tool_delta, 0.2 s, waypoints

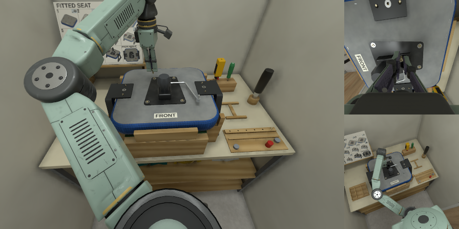R -84 294 553, 1 100 1, 7 -1 100, 8. Base. Head -4 47. Camera 1328, 0 73 68, 100 0 0

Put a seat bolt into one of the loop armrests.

R556488514500501495499 B500500500
